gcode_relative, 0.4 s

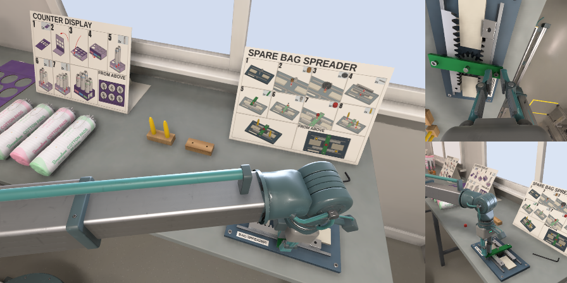R 413 -835 57, 0 0 -100, -97 -24 0, 17. Base. Camera 178 -721 617, 64 18 -75, 29 -96 2

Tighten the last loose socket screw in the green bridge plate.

G91 G1 X0.0 Y0.0 Z0.0 A0.0 B0.0 C0.0 S0.0
